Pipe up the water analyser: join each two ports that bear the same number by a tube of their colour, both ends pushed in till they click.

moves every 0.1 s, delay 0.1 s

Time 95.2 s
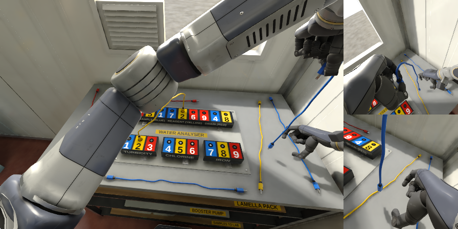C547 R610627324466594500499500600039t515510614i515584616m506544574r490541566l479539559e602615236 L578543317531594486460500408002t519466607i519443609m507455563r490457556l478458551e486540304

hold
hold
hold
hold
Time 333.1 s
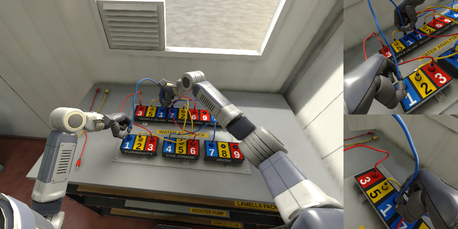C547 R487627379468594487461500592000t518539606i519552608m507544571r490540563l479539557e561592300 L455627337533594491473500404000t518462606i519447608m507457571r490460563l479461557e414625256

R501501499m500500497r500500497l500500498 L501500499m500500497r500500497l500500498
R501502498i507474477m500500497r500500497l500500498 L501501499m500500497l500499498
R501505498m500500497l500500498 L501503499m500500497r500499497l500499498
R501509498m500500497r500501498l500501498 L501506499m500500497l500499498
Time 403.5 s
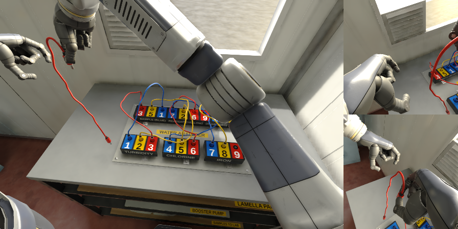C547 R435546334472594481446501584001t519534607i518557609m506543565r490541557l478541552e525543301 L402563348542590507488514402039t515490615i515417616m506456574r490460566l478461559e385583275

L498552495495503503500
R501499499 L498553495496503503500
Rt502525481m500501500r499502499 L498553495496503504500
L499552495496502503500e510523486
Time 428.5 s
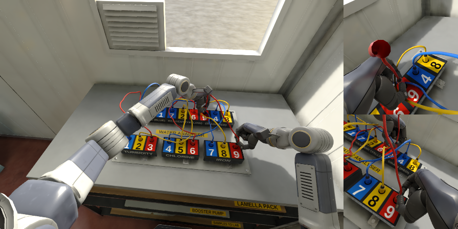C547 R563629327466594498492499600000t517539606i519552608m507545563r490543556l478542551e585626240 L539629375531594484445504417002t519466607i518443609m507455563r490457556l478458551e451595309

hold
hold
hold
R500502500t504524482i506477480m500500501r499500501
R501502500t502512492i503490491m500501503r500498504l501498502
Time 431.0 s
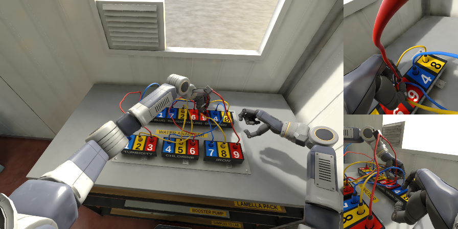C547 R568621343428567516468446578020t517522606i517572607m507543574r490541566l479539559e588623247 L539629374531594484445504417002t519466607i518443609m507455563r490457556l478458551e451595308

R486504511510492509500
R483505510509494507500
R477505509506496505500
R473506507503497503500
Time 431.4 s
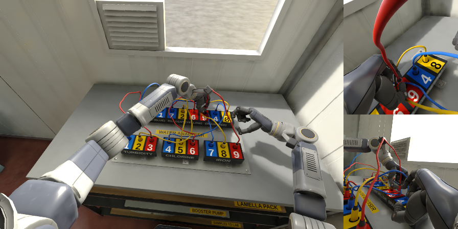C547 R562622348419556517467433566020t517522606i517572607m507543574r490541566l479539559e587623254 L539629374531594484445504417002t519466607i518443609m507455563r490457556l478458551e451595308

R473506504
R476506502501500500500
R482504501e497502499
R489502501
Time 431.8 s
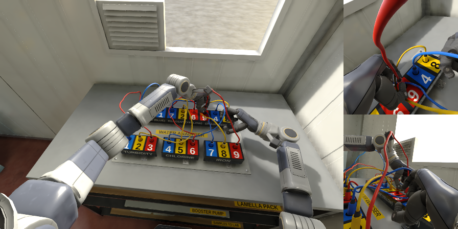C547 R550626351417553516468429563020t517522606i517572607m507543574r490541566l479539559e582624255 L539629374531594484445504417002t519466607i518443609m507455563r490457556l478458551e451595308

R495501500
hold
R499499499
hold
R499499499t500504500i500496500
R496500500
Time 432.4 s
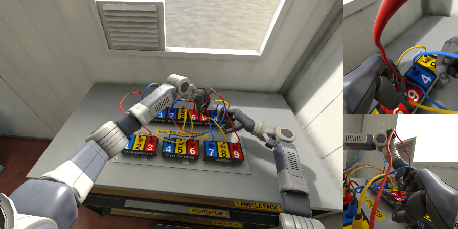C547 R548626351417553516468429563020t517522606i517572607m507543574r490541566l479539559e582625255 L539629374531594484445504417002t519466607i518443609m507455563r490457556l478458551e451595308

R493501501t500504500i500496500
R489502502i500496500
R485503503t500502500
R484504503
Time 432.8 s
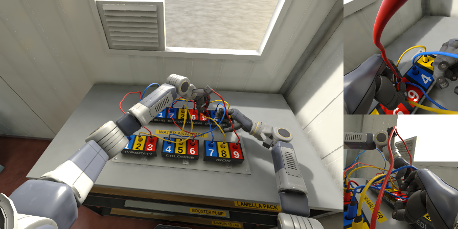C547 R546627352417553516468430563013t517527606i517567607m507543574r490541566l479539559e581625255 L539629374531594484445504417002t519466607i518443609m507455563r490457556l478458551e451595308

R485504502t500500499i500498500
R488504502t501506497i501492497m500500498r500500498l500500498
R491503501t500501500i500498500m499500500r500499500l500499500
R493503500t501507498i501493497m500500498r500500498l500500499
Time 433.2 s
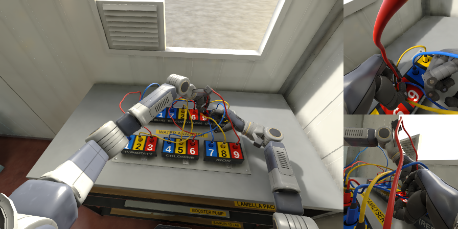C547 R540629353417553516468430563011t517528606i518564607m507543574r490541566l479539559e579626256 L539629374531594484445504417002t519466607i518443609m507455563r490457556l478458551e451595308

R495502500t500498502i499504502m500500501r500500501l500500501
Rr500500501
hold
hold
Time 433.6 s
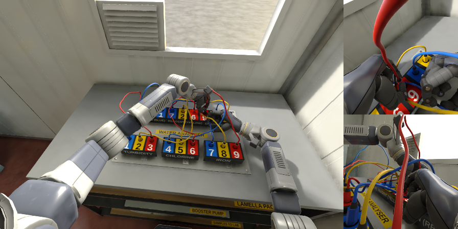C547 R538630354417553516468430563007t517531606i518563607m506543574r490540565l479539559e578626256 L539629374531594484445504417002t519466607i518443609m507455563r490457556l478458551e451595308

hold
Rt500505500i500495500
hold
Ri500495500
Ri501495500
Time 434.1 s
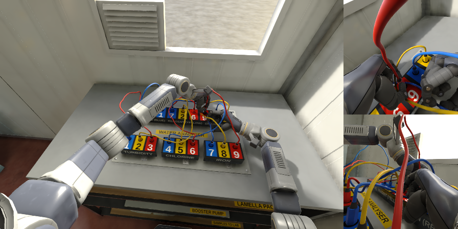C547 R538630354417553516468430563004t517533606i518560608m506543574r490540566l479539559e578626256 L539629374531594484445504417002t519466607i518443609m507455563r490457556l478458551e451595308

Rt500501500i501495500
Rt500501500i501495500
Rt500503500i500495500
Rt500503500i500495499
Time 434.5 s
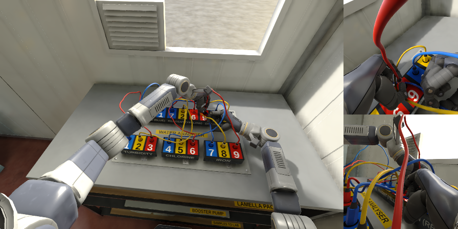C547 R538630354417553516468430563000t517535606i519555608m506543574r490540566l479539559e578626256 L539629374531594484445504417002t519466607i518443609m507455563r490457556l478458551e451595308

Rt500504500i500495499
Ri501495498
Rt500505499i501494498
Rt501502498i501497498
Rt500505497i501494496m500500498r500500498l500500499
Rt501508495i502492494m500500497r500500497l501500497
Rm500500497
Rm500500497r500500497
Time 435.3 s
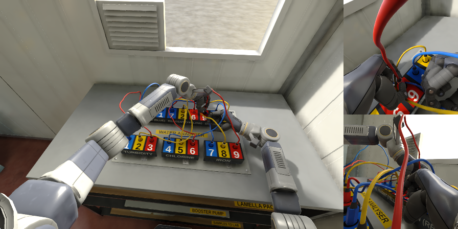C547 R538630354417553516468430563000t518537607i519552609m507543573r490540565l479539559e578626256 L539629374531594484445504417002t519466607i518443609m507455563r490457556l478458551e451595308

Rm500500497r500500497l500500498
Rm500500497l500500498
Rm500500497r500500497l500500498
Rm500500497l500501498
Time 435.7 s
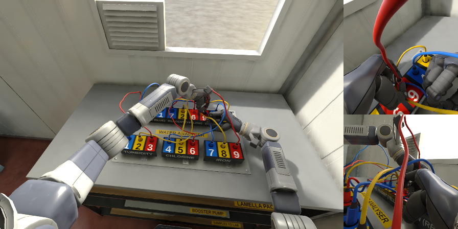C547 R538630354417553516468430563000t519537607i523552609m507543568r490540561l479539555e578626256 L539629374531594484445504417002t519466607i518443609m507455563r490457556l478458551e451595308

R500499499m500500497r500501497l500501498
R501499500m500500497l500501498
R504499501m500501498l500501498
R505499502m500501498r499501499
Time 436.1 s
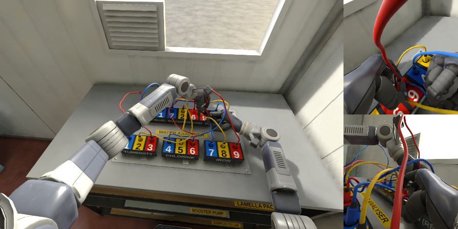C547 R538630354417553516468430563000t519537607i523552609m507543565r490540558l479540553e579626256 L539629374531594484445504417002t519466607i518443609m507455563r490457556l478458551e451595308

R506499503m500501499r499501499l500501499
R506499503m500501499
R505499503r500501499
R504499502
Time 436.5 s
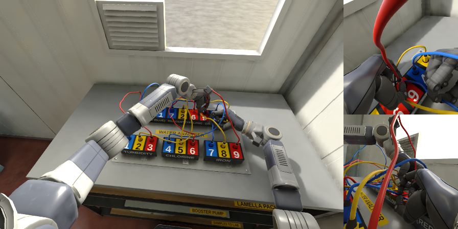C547 R541630356417553516468429563000t519537607i523552609m507545563r490541557l478541551e580625258 L539629374531594484445504417002t519466607i518443609m507455563r490457556l478458551e451595308

Rr500502499
hold
hold
L499500499t503472479i507528477
L500502499500500499500
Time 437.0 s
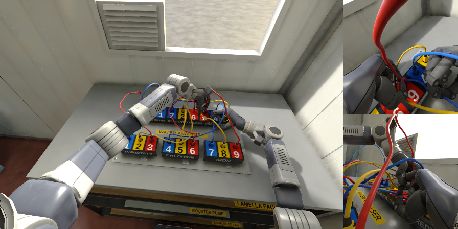C547 R542630356417553516468429563000t519537607i523552609m507545563r490543556l478542551e580624259 L539629374531594484445504417002t519466607i518443609m507455563r490457556l478458551e451595308

L500504499
L499505499500500499500
L499506499
L499507499
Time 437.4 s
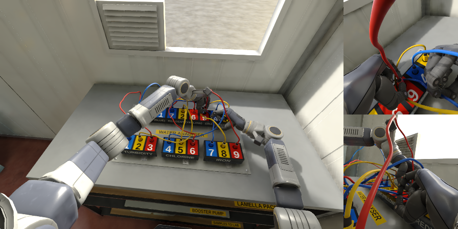C547 R542630356417553516468429563000t519537607i523552609m507545563r490543556l478542551e580624259 L539631374532593484445504417002t519466607i518443609m507455563r490457556l478458551e451596308

R500500500 L500509498
L500511498500500500500
L499511499
L499509499
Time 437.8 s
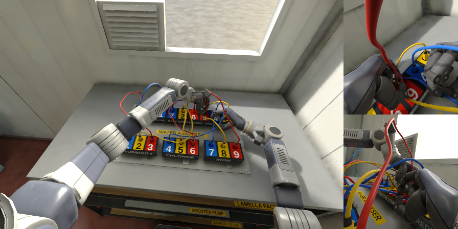C547 R542630357417553516468429563000t519537607i523552609m507545563r490543556l478542551e581624259 L539633375533593484445506417002t520466607i518443609m507455563r490457556l478458551e451598308

hold
hold
hold
hold
